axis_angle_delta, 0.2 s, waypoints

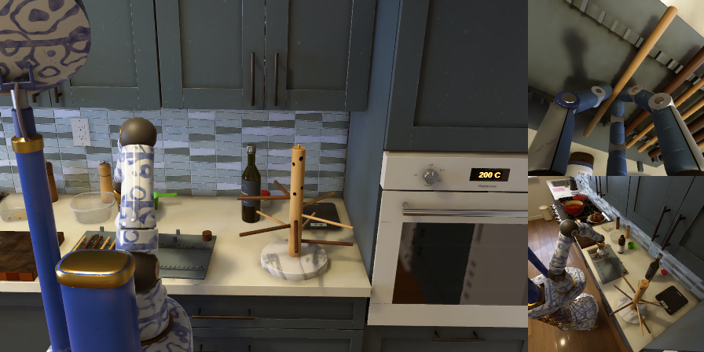R 445 147 33, 1 -1 -100, -1 100 -1, 6, tips 0 -14 147, 7 6 145, -7 6 145. Base. Camera -969 -372 906, 92 5 -38, 6 -100 1

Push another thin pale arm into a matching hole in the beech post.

position: -0.1 0.0 2.3; rotation: -0.24 0.97 0.08 0.1; gripper: 0.0; thumb: 0.0 0.8 -0.3; index: -0.3 -0.5 -0.2; middle: 0.3 -0.4 -0.2
base: 0.0 0.0 0.0
